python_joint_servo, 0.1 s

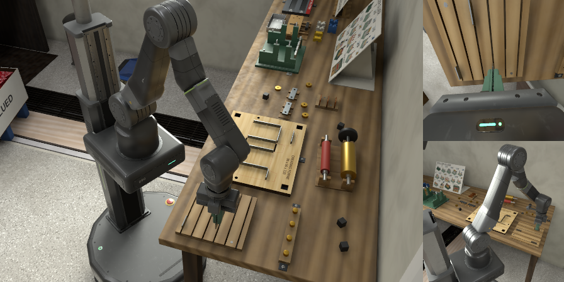R joints -4 37 96 0 46 -116, 513 -34 54, 0 0 -100, 86 50 0, 2. Torso joints 474. Base. Camera 1048 -541 1039, -55 49 -68, 67 74 0
arm.servo_j([-0.069, 0.652, 1.677, 0.001, 0.808, -2.032])
arm.gripper.move(0.002)
torso.move(0.474)
base.move(0.000, 0.000, 0.000)

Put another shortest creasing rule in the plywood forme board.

arm.servo_j([-0.139, 0.612, 1.734, 0.002, 0.795, -1.964])
arm.gripper.move(0.000)
